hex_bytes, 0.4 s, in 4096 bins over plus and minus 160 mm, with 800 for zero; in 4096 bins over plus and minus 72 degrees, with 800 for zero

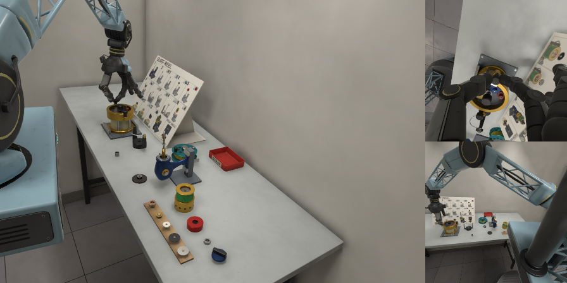R -368 477 1217, -7 100 -7, 63 10 77, 11, tips 0 -18 175, 30 110 168, 0 16 177, -30 113 167. Camera 603, 5 47 88, 99 -11 0

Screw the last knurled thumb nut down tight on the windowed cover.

8198047EC7FD805813FF68008257EB8007E18138007C57D88007EC818
